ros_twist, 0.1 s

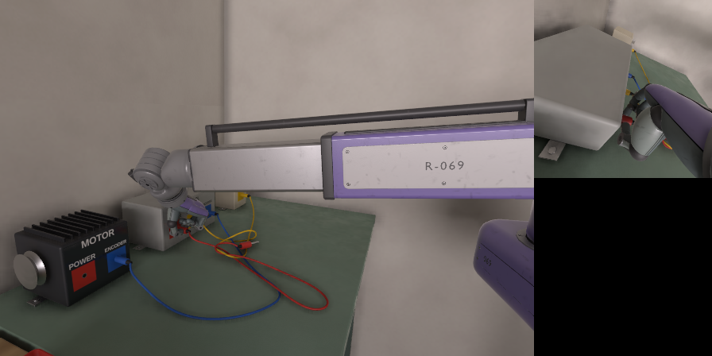R 733 -237 35, 22 -11 -97, -44 -90 0, 0, tips 11 38 104, 19 59 103, 7 32 69, -8 29 64, -17 31 56. Base. Camera 424 432 348, 14 -96 -22, -99 -15 3

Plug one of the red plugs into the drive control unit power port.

twist: {linear: {x: 0.020, y: -0.002, z: -0.001}, angular: {x: 0.00, y: 0.04, z: -0.06}}
gripper: {position: 0.000}
thumb: {thumb_x: 0.000, thumb_y: 0.000, thumb_z: 0.000}
index: {index_x: 0.000, index_y: 0.000, index_z: 0.000}
middle: {middle_x: 0.000, middle_y: 0.000, middle_z: 0.000}
ring: {ring_x: 0.000, ring_y: 0.000, ring_z: 0.000}
little: {little_x: 0.000, little_y: 0.000, little_z: 0.000}
cmd_vel: {linear: {x: 0.000, y: 0.000}, angular: {z: 0.00}}
